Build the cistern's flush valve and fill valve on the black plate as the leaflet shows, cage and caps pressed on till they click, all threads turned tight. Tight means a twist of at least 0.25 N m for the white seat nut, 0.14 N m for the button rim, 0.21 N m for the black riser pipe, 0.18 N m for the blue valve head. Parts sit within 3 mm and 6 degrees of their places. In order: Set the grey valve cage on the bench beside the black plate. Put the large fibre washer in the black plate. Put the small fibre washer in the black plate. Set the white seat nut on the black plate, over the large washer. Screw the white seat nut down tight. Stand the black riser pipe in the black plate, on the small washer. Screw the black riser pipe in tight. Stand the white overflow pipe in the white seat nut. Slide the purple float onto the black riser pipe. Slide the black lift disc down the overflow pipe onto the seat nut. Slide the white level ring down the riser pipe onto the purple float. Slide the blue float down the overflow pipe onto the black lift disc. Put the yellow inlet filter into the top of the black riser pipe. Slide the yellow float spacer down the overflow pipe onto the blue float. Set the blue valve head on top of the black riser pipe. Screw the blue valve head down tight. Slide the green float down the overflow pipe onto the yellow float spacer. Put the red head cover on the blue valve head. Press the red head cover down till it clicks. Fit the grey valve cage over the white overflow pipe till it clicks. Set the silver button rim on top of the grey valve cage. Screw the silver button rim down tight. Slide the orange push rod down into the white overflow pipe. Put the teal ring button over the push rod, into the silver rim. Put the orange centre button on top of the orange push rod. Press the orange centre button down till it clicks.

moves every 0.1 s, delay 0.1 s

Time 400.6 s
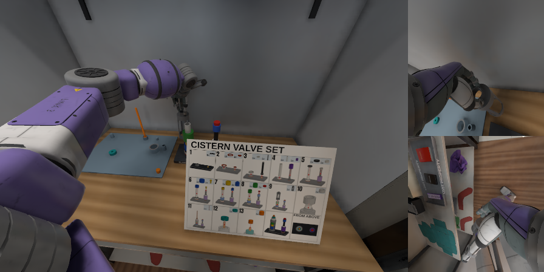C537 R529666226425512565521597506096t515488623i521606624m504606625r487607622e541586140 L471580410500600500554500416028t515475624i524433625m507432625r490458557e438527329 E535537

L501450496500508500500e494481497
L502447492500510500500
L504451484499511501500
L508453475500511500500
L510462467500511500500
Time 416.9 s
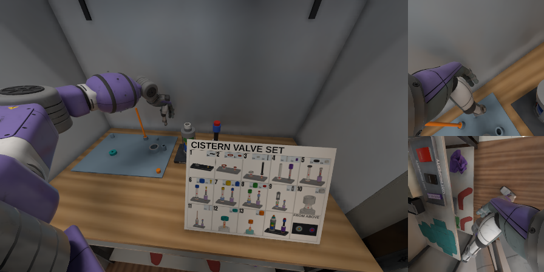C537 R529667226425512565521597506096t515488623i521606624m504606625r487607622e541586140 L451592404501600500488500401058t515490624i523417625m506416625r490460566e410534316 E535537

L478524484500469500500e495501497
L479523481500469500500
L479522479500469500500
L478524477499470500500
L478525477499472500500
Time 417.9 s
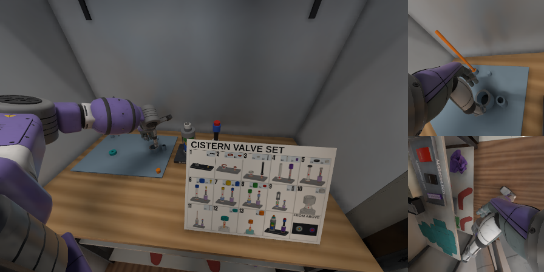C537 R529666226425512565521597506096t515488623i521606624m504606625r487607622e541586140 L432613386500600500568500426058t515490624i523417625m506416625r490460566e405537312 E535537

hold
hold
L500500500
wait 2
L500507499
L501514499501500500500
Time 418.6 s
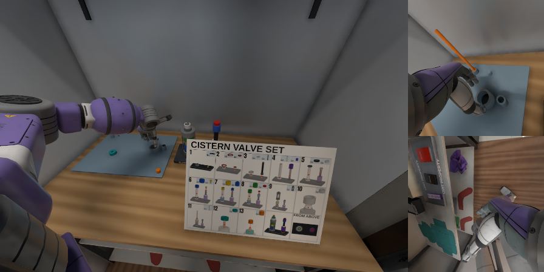C537 R529666226425512565521597506096t515488623i521606624m504606625r487607622e541586140 L432613386500600499568499426058t515490624i523417625m506416625r490460566e405537312 E535537

L501520499
L500520500
L500518500
L501513500
L500507500
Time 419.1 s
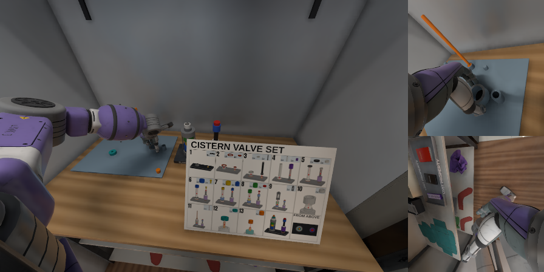C537 R529666226425512565521597506096t515488623i521606624m504606625r487607622e541586140 L432623386500600500568500426058t515490624i523417625m506416625r490460566e407540313 E535537

hold
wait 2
Lt500495501i500506501m500505500
hold
Lt500495500m500505500
Lt500496500i500505500m500505500
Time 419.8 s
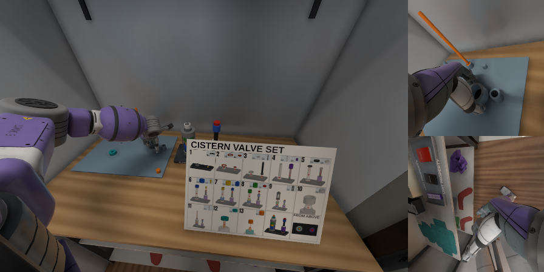C537 R529666226425512565521597506096t515488623i521606624m504606625r487607622e541586140 L432624386500600500568500426051t515487625i523421626m506420626r490460566e408540314 E535537

Li500506500m500505500
Lt500501500i500503500m500505500
Lt500500499m500501500
Lt500494499i500503499m500501499
Lt501488499i500504499m500503499r500500497
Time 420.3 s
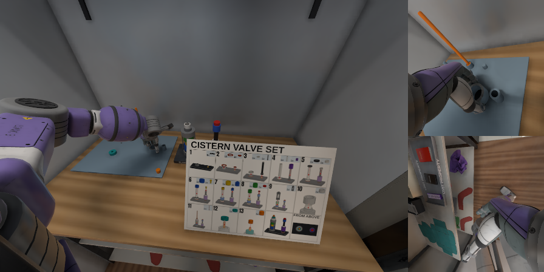C537 R529666226425512565521597506096t515488623i521606624m504606625r487607622e541586140 L432624386500600500568500426046t515486625i523425626m506425626r490460566e408540314 E535537

Lt501489499
Li500505499m500504499r500500497
Li499506499m500505499r500500497
hold
Lr500500497
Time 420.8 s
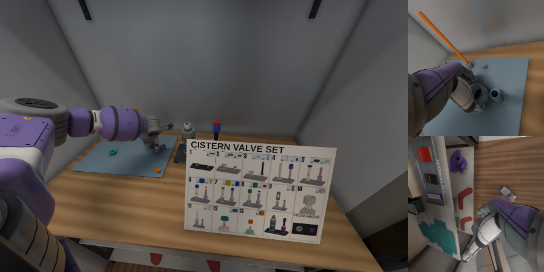C537 R529666226425512565521597506096t515488623i521606624m504606625r487607622e541586140 L432624386500600500568500426044t515484624i524425625m506425625r490460562e408540314 E535537

hold
L500494500m500504499r500499497
L501483500
L503471501
L506462503500501500500r500499498
L512457505500502500500
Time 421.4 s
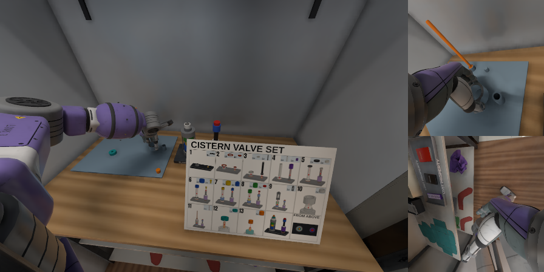C537 R529666226425512565521597506096t515488623i521606624m504606625r487607622e541586140 L432617386500600500568500426044t515484624i523425625m506425625r490459558e406539313 E535537

L518456509500503500500e503490503
L526457512500504500500r500499499e511487510
L532460513500504500500e517488514
L536462510500504500500e519491514
L537463504500504500500
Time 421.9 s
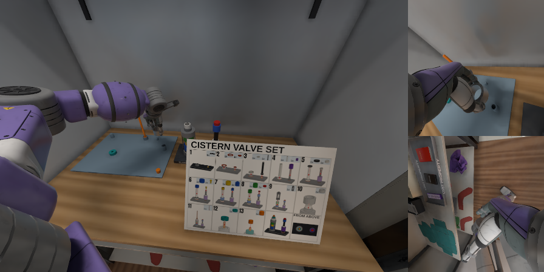C537 R529666226425512565521598506096t515488623i521606624m504606625r487607622e541586139 L443595391500600501563500423044t515484624i523425625m506425625r490457556e409533315 E535537

L538464495500504500500
L536467485500504500500
L534467477500504500500
L533469473499504500500
L530474472499503500500
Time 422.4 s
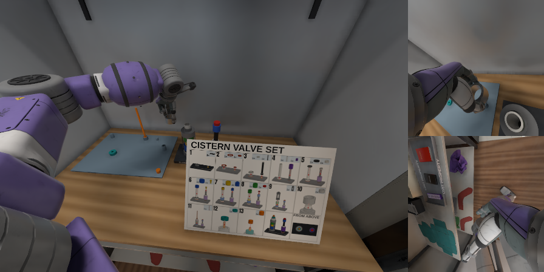C537 R529667226425512565521598506096t515488623i521606624m504606625r487607622e541586140 L462578387500600501558501418044t515484624i523425625m506425625r490457556e416529319 E535537

L527482474500503500500e508490504
L520495481
L512508489499501500500
L504515496
hold
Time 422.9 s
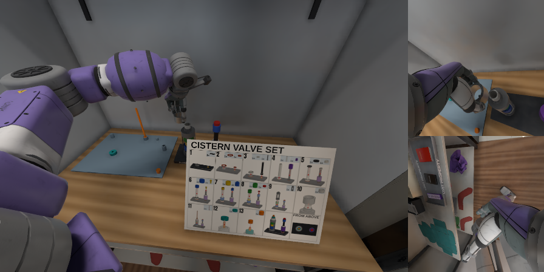C537 R529667226425512565521598506096t515488623i521606624m504606625r487607622e541586140 L474571376500600501554501416044t515484624i523425625m506425625r490457556e419526321 E535537

hold
hold
hold
hold
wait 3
Re500501500 Le500490499
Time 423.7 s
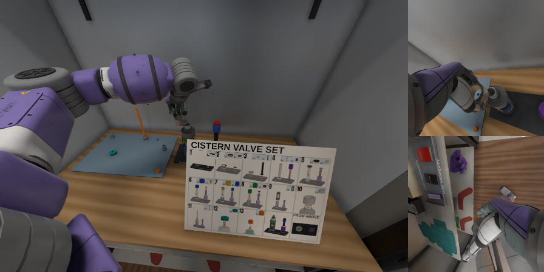C537 R529667226425512565521597506096t515488623i521606624m504606625r487607622e541586140 L474574375500600500554500416044t515484624i523425625m506425625r490457556e419527321 E535537

Re499501500 Le500484498
Le501482497
Le502484498
Le502481497
L501500500e503480497
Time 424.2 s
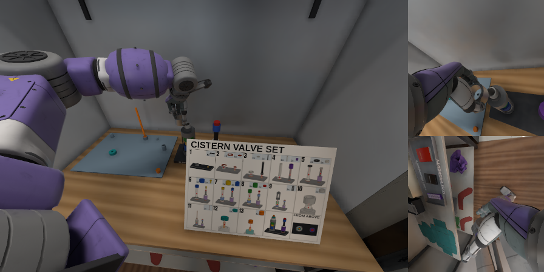C537 R529666226425512565521597506096t515488623i521606624m504606625r487607622e541586140 L474573375500600500554500416044t515484624i523425625m506425625r490457556e420520320 E535537

Le504480497
Le505481497
Le504484497
hold
hold
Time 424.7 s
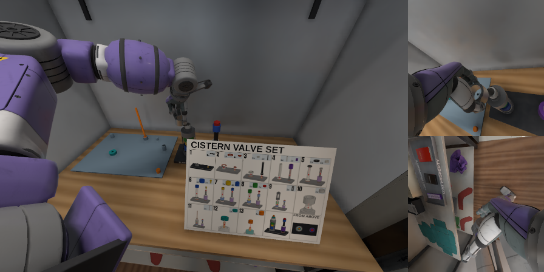C537 R529667226425512565521598506096t515488623i521606624m504606625r487607622e541586140 L474574375500600500554500416044t515484624i523425625m506425625r490457556e422511319 E535537

hold
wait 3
L505501504502500498500
L510502508503500496500e502509504
L513507509504500495500e501514505
L510512507504500495500e499515504
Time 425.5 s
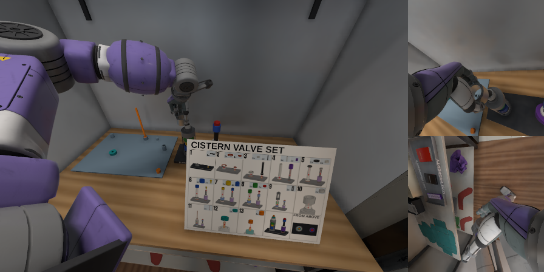C537 R529667226425512565521597506096t515488623i521606624m504606625r487607622e541586140 L476574377503600502554500416044t515484624i523425625m506425625r490457556e423512320 E535537

L506513504503500495500e496514502
L502512501502500496500e496511501
L500507500e497506500
hold
hold
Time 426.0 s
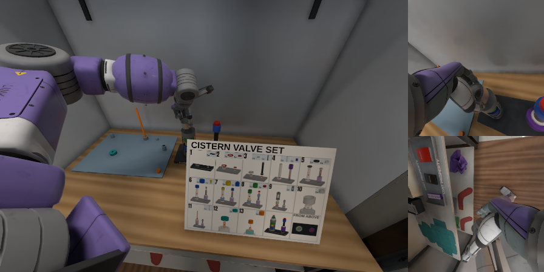C537 R529667226425512565521597506096t515488623i521606624m504606625r487607622e541586140 L479580379510599507554500416044t515484624i523425625m506425625r490457556e422518321 E535537

hold
L500500500
L500502500
L500504500
L501505500500500501500e501506502
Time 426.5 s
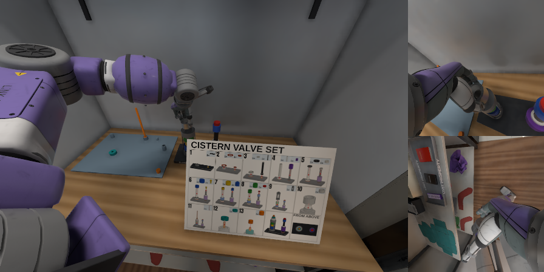C537 R529667226425512565521597506096t515488623i521606624m504606625r487607622e541586140 L479580379510599507554500416044t515484624i523425625m506425625r490457556e422518321 E535537

L501504500e501507502
L501504501498500502500e505503503
L501503501497500505500e511499505
L503502501495500507500
L503502501495500507500
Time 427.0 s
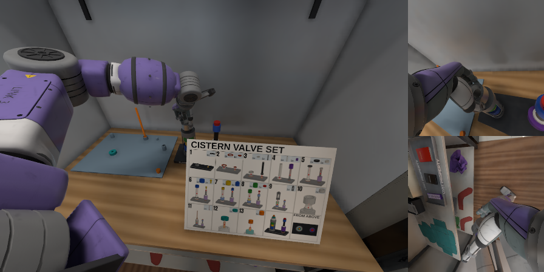C537 R529666226425512565521597506096t515488623i521606624m504606625r487607622e541586140 L480582379504600504554501416044t515484624i523425625m506425625r490457556e424519322 E535537

L501504501497500505500
L501504501
L500500500500500500500
hold
hold
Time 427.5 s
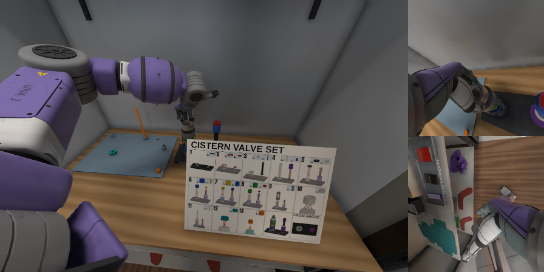C537 R529667226425512565521597506096t515488623i521606624m504606625r487607622e541586140 L480582379499600500554500416044t515484624i523425625m506425625r490457556e428518324 E535537

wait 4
Lt501483497i499510498m500508498r500500501
L500500500500501500500t502473494i499514497m500513496
L500500500500515500500t503470493i499516497m499514496
L501500500500535500500
L500501500500549500500
L500501500500553500500t503470492r500500499
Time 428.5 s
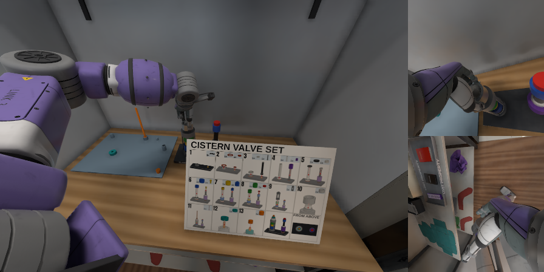C537 R529667226425512565521597506096t515488623i521606624m504606625r487607622e541586140 L480583379499600500524500403042t515483624i524426626m506426625r490457556e422520322 E535537

L500500499500554500500
L500501499500555500500
L500501499500555500500
L500501500500555500500
L500501500500554500500t502472492i498517496m501514495
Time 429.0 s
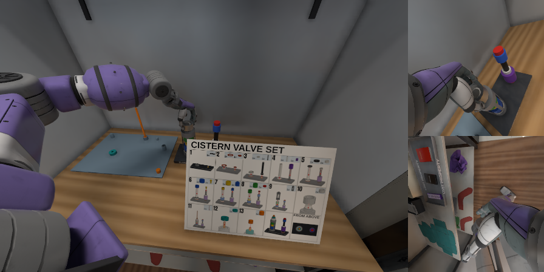C537 R529667226425512565521597506096t515488623i521606624m504606625r487607622e541586140 L480583379499600501433500426041t516482624i524426626m505426625r490457556e408528314 E535537

L500501500500555500500
L500502500500556500500
L500501500500556500500
L500501499500542500500
L500501499499521500500
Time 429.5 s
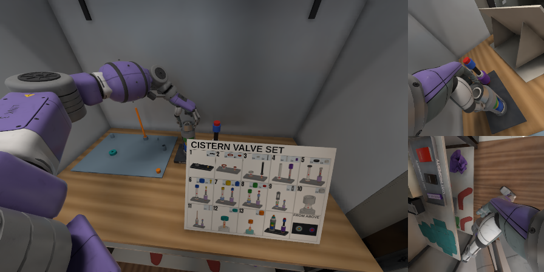C537 R529667226425512565521597506096t515488623i521606624m504606625r487607622e541586140 L480583379501600502401500511042t516483624i525426626m506426625r490457556e418529321 E535537

hold
hold
Lt501472493i497515496m500513496
L500501500t500486498i498507499m500506499
L500501500500501500500t501500500i501500500m500500501
L500501500500502500500t500501500i501499500m500499500
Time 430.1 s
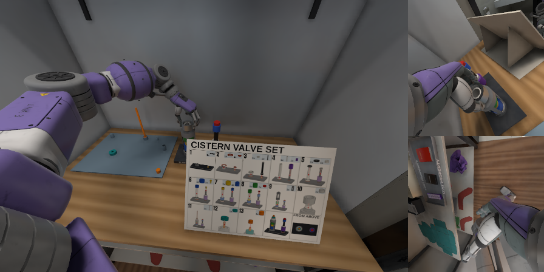C537 R529667226425512565521597506096t515488623i521606624m504606625r487607622e541586140 L480583379501600501402500521043t516483624i524426625m506426625r490457556e423529323 E535537

L500501500500498500500t500501500i501498500m500498500
L500501500500479500500t500501500i500498500m500498499
L499500501500460500500t500503500i500497500m500497500e465496481
L499499500501452500500t500505500i499494500m500495500r500501504
L500499499501453500500t500503500i499495500r500501505
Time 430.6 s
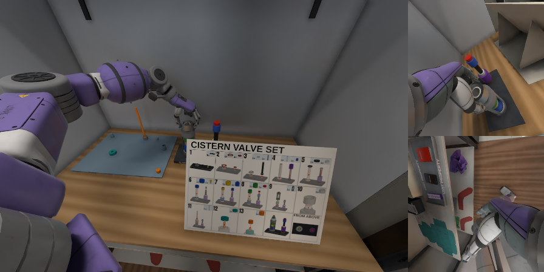C537 R529666226425512565521597506096t515488623i521606624m504606625r487607622e541586140 L480583379499600501401500486049t516487624i525422626m506422625r490457556e416529320 E535537

L501499500500455499500i499497500m500497500r500501505
L501500500500457499500t500499500r500501506
L500500500500457499500r500501505
L500500500500456500500r500501504
L500499501500454500500
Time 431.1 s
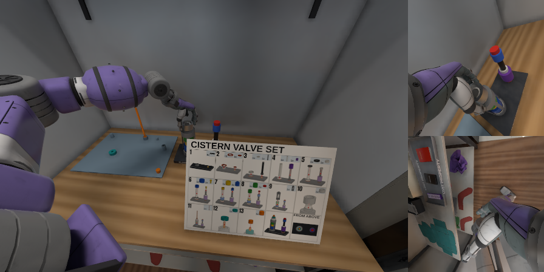C537 R529666226425512565521597506096t515488623i521606624m504606625r487607622e541586140 L480583379499600501440500420055t516488624i524418626m506419625r490459564e407529313 E535537

L500499502500450500500r500500501
L500500502500447500500
L500500501500446500500
L500500500500446501500e542488522
L500501500500444501500
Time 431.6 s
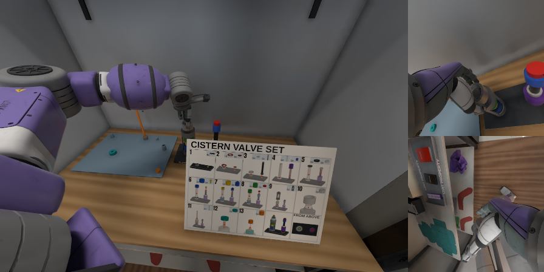C537 R529666226425512565521597506096t515488623i521606624m504606625r487607622e541586140 L480583379500600500526500403055t516488624i524418626m506419625r490459566e417526320 E535537

L500500500500445501500e549489518
L499501499499444501500
L499500499499445501500e548499512
L500502499499445501500
L501501499500446501500e546500505
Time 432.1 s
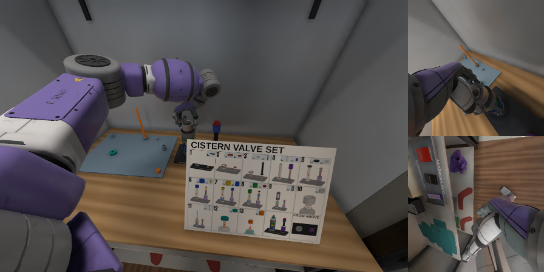C537 R529667226425512565521598506096t515488623i521606624m504606625r487607622e541586140 L480583379500600499595500468055t516488624i524418626m506419625r490459566e441523329 E535537

L501501499500462500500
L501498500500483500500
hold
L499500500500500500500
hold
